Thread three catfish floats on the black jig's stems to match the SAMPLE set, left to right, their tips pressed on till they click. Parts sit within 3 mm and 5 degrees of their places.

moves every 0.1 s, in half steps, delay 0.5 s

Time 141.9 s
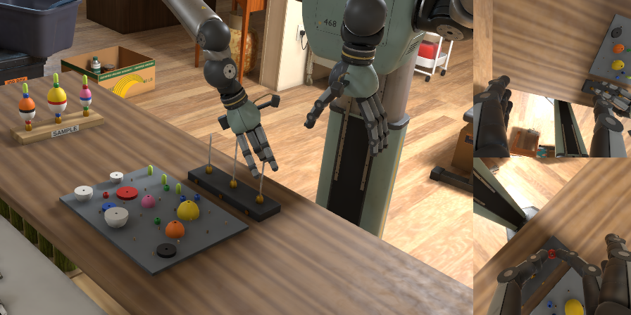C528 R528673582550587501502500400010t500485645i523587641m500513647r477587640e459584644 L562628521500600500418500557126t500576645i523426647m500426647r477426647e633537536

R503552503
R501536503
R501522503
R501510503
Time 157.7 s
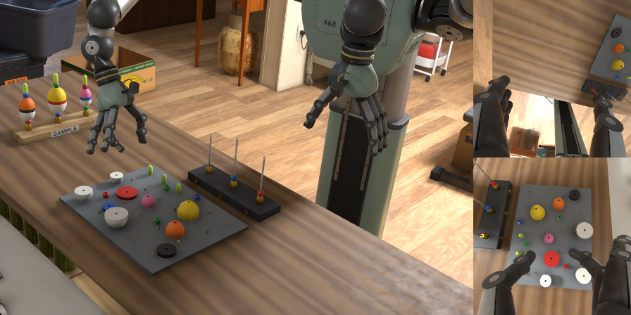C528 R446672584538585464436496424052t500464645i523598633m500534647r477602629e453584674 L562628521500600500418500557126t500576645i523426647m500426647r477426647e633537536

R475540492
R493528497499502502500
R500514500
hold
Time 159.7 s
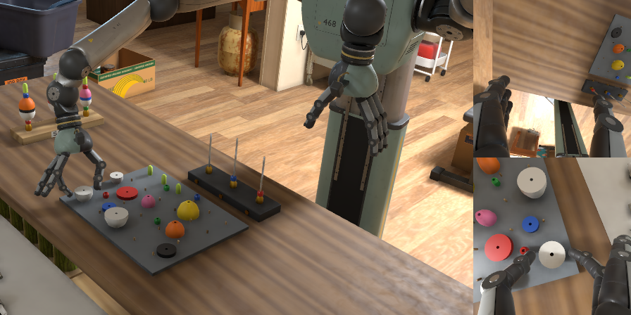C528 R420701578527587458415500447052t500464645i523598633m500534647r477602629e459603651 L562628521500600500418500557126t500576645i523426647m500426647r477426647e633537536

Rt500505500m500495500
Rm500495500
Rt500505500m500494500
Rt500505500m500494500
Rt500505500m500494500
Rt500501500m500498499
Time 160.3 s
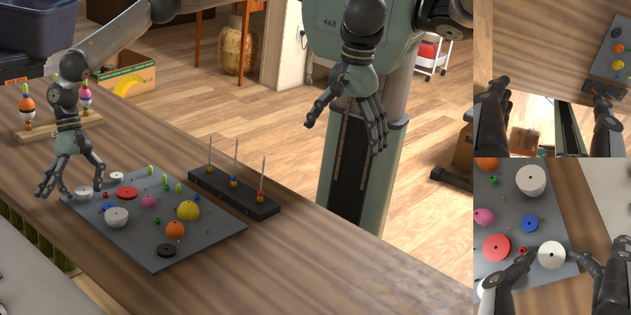C528 R420702578527587458415500447050t500465645i523598633m500533647r477602629e459604651 L562628521500600500418500557126t500576645i523426647m500426647r477426647e633537536

Rt500503499i500503497m500493498r500499502
Rt500504499i500501500m500492498r500496503
Rt500505499i500499501m500492498r500494505
Ri500498502r500494505
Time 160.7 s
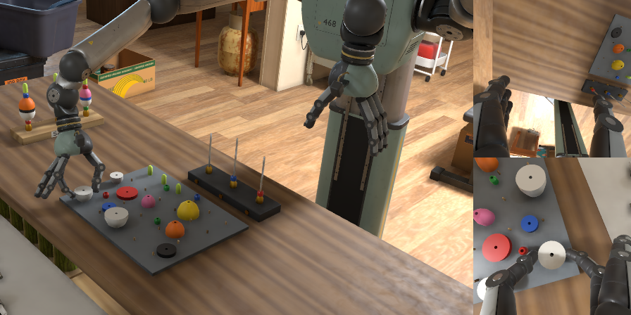C528 R420702578527587458415500447040t500470645i523598633m500528647r477602629e459604651 L562628521500600500418500557126t500576645i523426647m500426647r477426647e633537536

Ri500497502r500494504
Ri500497502r500494504
Ri500497502r500493504
Ri500496503r500496503
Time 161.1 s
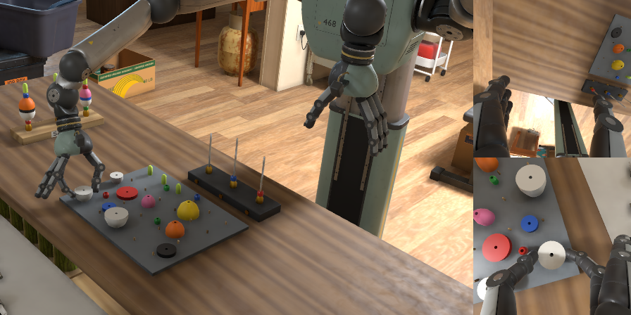C528 R420702578527587458415500447039t500470645i523598634m500527647r477600631e459604651 L562628521500600500418500557126t500576645i523426647m500426647r477426647e633537536

R506496502
Ri500496502r500498502
Ri500499501r500497502
hold
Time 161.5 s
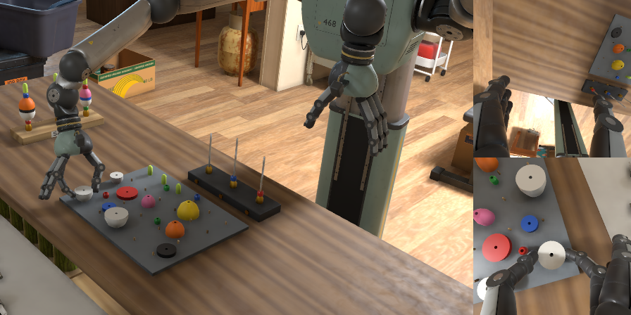C528 R420702578527587458415500447039t500470645i523594636m500527647r477593636e459604651 L562628521500600500418500557126t500576645i523426647m500426647r477426647e633537536

Ri500498501
R504496501i500502499
R504492501
R504484501i500500499
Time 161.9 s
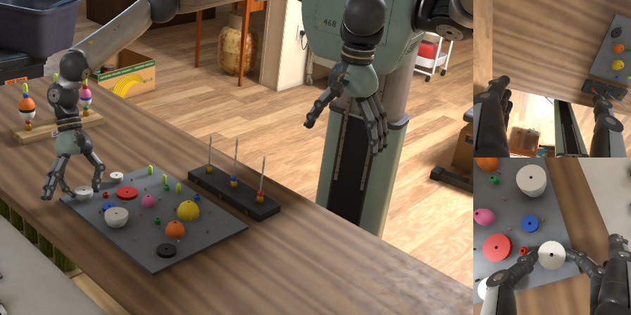C528 R420702578527587458415500447038t500470645i523590639m500527647r477590639e459604651 L562628521500600500418500557126t500576645i523426647m500426647r477426647e633537536

R504468501i500500499
R508452501i500499500
R521434502500496500500i500497502
R540426503500488500500
R563426503500480500500e487446533
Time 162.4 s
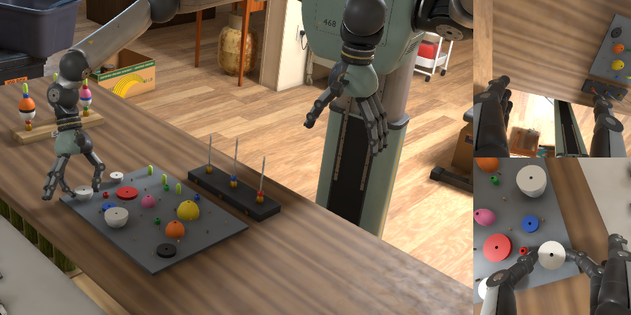C528 R420702578527587458415500447038t500470645i523591638m500527647r477587640e459604651 L562628521500600500418500557126t500576645i523426647m500426647r477426647e633537536

R582434505500472500500
R591438504501466498500
R594440501501462498500
R594446501501460498500
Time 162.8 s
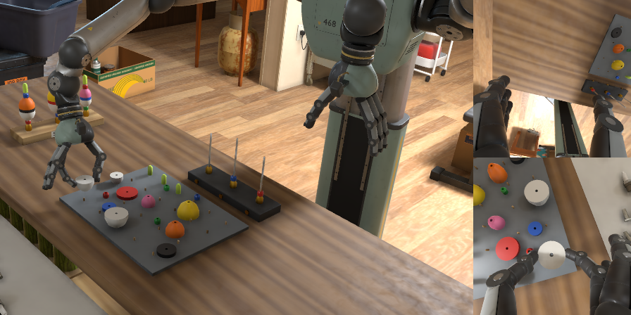C528 R422693578527587458416500446038t500470645i523590638m500527647r477587640e456598656 L562628521500600500418500557126t500576645i523426647m500426647r477426647e633537536

R598448502500458500500
R602454504500460500500
R602458504501460498500e504470480
R604464503501460498500
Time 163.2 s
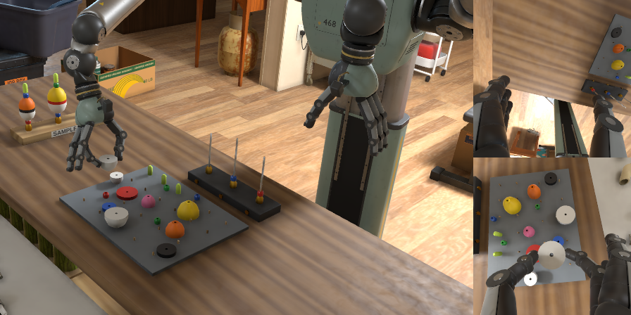C528 R438678579534587464428500431038t500470645i523587641m500527647r477587640e454587665 L562628521500600500418500557126t500576645i523426647m500426647r477426647e633537536

R607472501503462499500
R609482502501460498500
R611490503501460498500
R611494503500466500500e511490455
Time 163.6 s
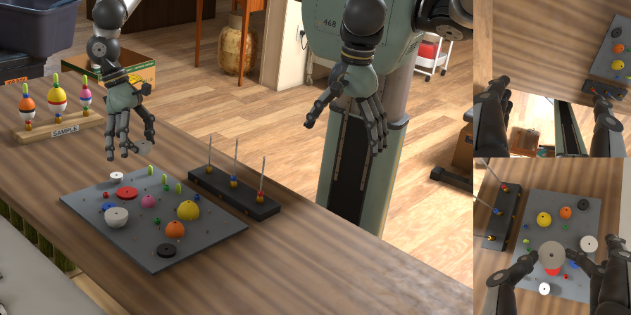C528 R459667580543587475451499413038t500470645i523587641m500527647r477587640e454580666 L562628521500600500418500557126t500576645i523426647m500426647r477426647e633537536

R609496502500472500500e511492457
R604498504501482498500e507500466
R597498506499490497500
R578498505
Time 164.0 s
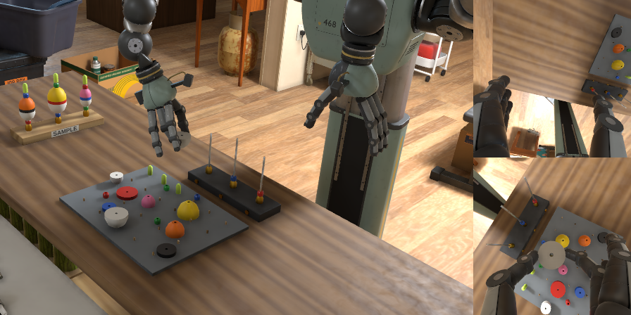C528 R481662580549587489479500402038t500470645i523587641m500527647r477587640e455576660 L562628521500600500418500557126t500576645i523426647m500426647r477426647e633537536

R562498505
R543498504
R527496502
R512498503
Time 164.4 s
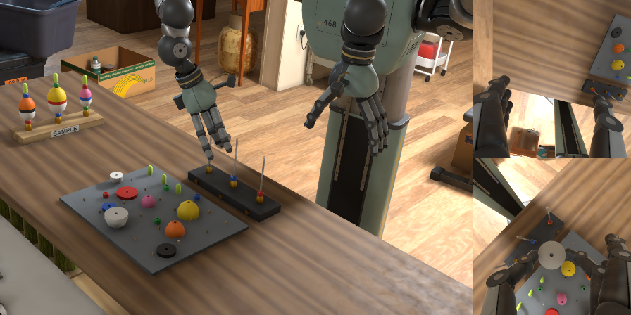C528 R505661581550587500500501400038t500470645i523587641m500527647r477587640e457575652 L562628521500600500418500557126t500576645i523426647m500426647r477426647e633537536

hold
hold
hold
hold
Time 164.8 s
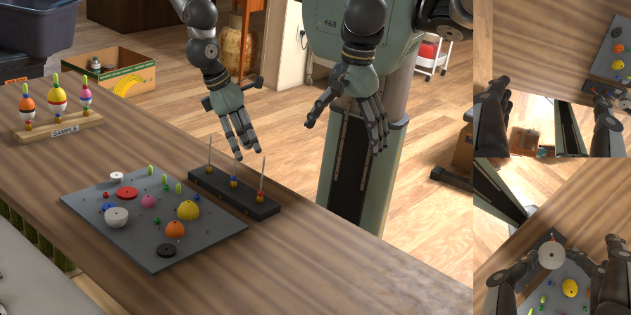C528 R518661582550587501501500400038t500470645i523587641m500527647r477587640e458576650 L562628521500600500418500557126t500576645i523426647m500426647r477426647e633537536

R501500503
R499500502
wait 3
R521502502
R540506501
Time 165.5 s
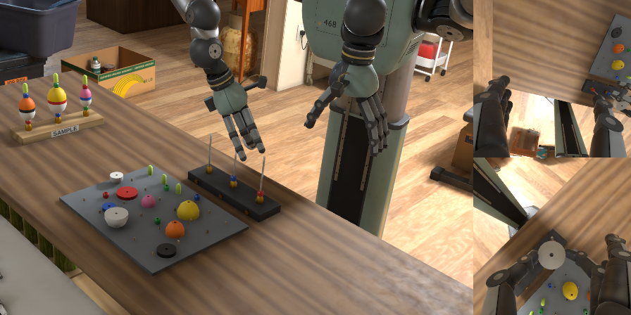C528 R520661582550587501501500400038t500470645i523587641m500527647r477587640e458577649 L562628521500600500418500557126t500576645i523426647m500426647r477426647e633537536

R545512501
R539516500
R523516503
R507514503
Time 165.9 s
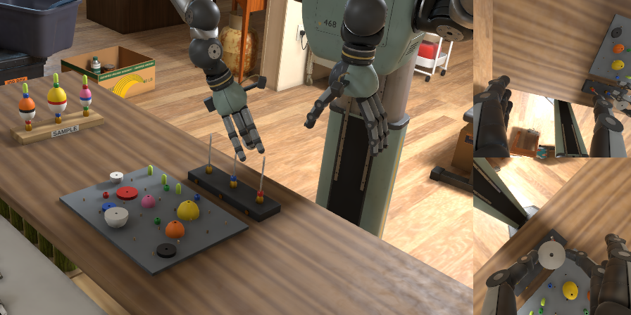C528 R520662582550587501501500400038t500470645i523587641m500527647r477587640e458577649 L562628521500600500418500557126t500576645i523426647m500426647r477426647e633537536

R501514503
R501514503
R501518503e503502493
R502524501e504508491
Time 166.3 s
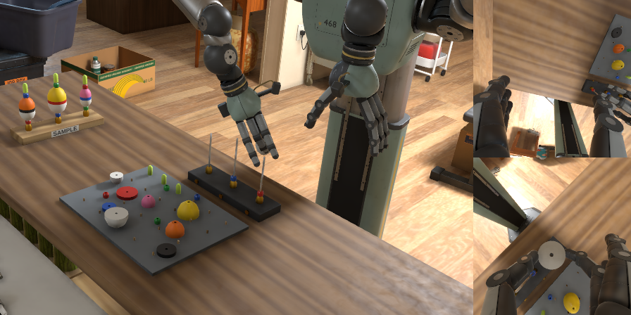C528 R528665582550587501502500400038t500470645i523587641m500527647r477587640e459579646 L562628521500600500418500557126t500576645i523426647m500426647r477426647e633537536

R502536501e504518489
R501550503
R501558503
R501566503
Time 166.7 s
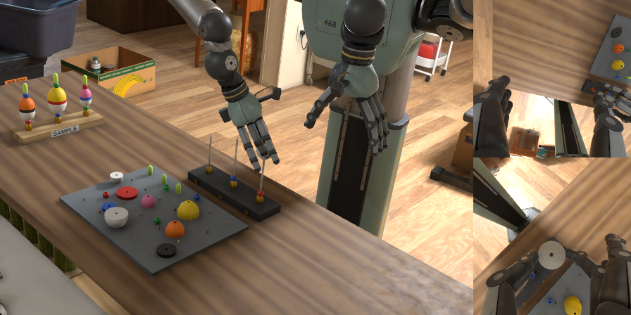C528 R528668582550587501501500400038t500470645i523587641m500527647r477587640e459581645 L562628521500600500418500557126t500576645i523426647m500426647r477426647e633537536

R503558503
R503546503
R503532503
R501518503
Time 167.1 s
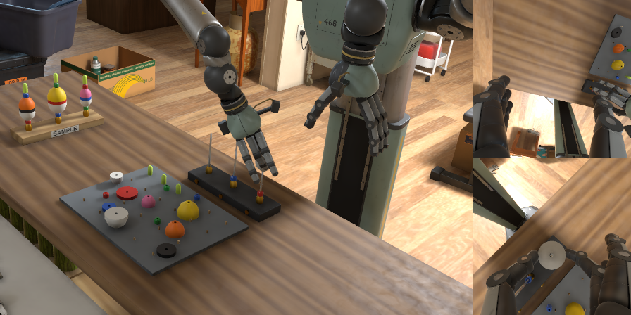C528 R528678582550587501502500400038t500470645i523587641m500527647r477587640e460585643 L562628521500600500418500557126t500576645i523426647m500426647r477426647e633537536

R501508503
hold
hold
Rt500502499m500497499
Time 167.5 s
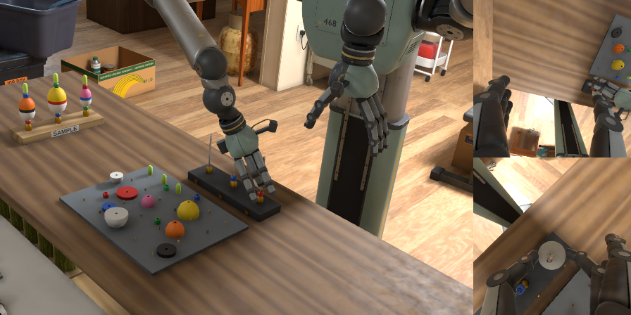C528 R528689582550587501502500400038t500470645i523587641m500527647r477587640e461592641 L562628521500600500418500557126t500576645i523426647m500426647r477426647e633537536

Rt500499500m500499500
Rm500501500
Rt500499500
Rt500499500m500501500
Rt500498500m500501500
Rt500496500m500504500
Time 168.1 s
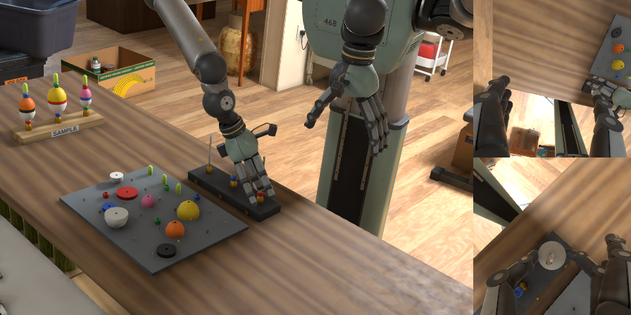C528 R528691582550587501502500400039t500471645i523587641m500527647r477587640e461594641 L562628521500600500418500557126t500576645i523426647m500426647r477426647e633537536

hold
Ri500504497r500504497
Ri500510493r500510494
R502492501i500512491r500511493
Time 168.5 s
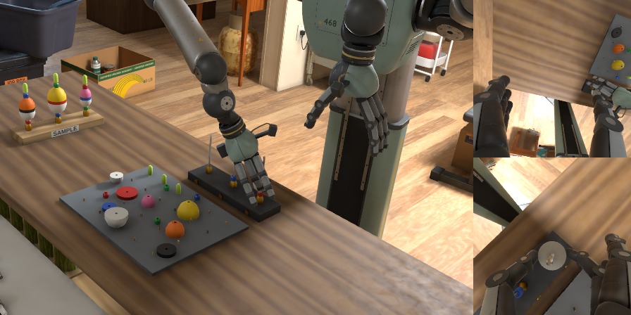C528 R528691582550587501502500400041t500469645i523587641m500529647r477587640e461594641 L562628521500600500418500557126t500576645i523426647m500426647r477426647e633537536

R502480501i500510493r500510493
R501462503i500507495r500506495e497474503
R501446503i500505496
R497428501t500496500m500504500
R493412497t500493500m500507500
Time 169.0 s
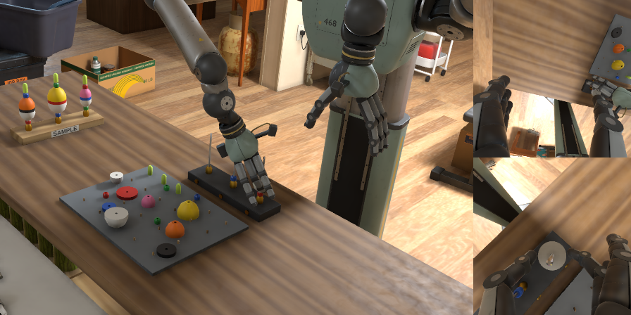C528 R528691582550587501502500400048t500466645i523590638m500532647r477591638e461594641 L562628521500600500418500557126t500576645i523426647m500426647r477426647e633537536

R473416492i500502498r500501499
R443438482502502501500i500503497e498456510
R419464472502508501500e496468511
R406486467500514500500e495488513
